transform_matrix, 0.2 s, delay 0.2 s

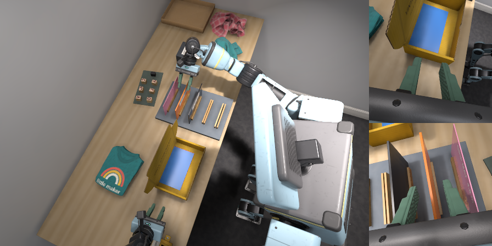R 662 -272 161, -1 64 -77, 100 1 0, 40. L 530 313 206, 6 -67 -74, -100 -10 1, 30. Base. Camera 376 282 1126, 20 -35 -92, -92 -38 -5
right matrix: -0.013 1.000 -0.006 0.662 0.771 0.014 0.637 -0.272 0.637 0.004 -0.771 0.161; gripper: 0.040
left matrix: 0.078 -0.995 0.059 0.530 -0.732 -0.097 -0.674 0.313 0.676 0.009 -0.736 0.206; gripper: 0.030
base: 0.000 0.000 0.000

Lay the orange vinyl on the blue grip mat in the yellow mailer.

right matrix: -0.010 1.000 -0.009 0.663 0.776 0.014 0.631 -0.249 0.631 -0.001 -0.776 0.135
left matrix: 0.078 -0.995 0.060 0.530 -0.732 -0.098 -0.674 0.313 0.677 0.008 -0.736 0.206
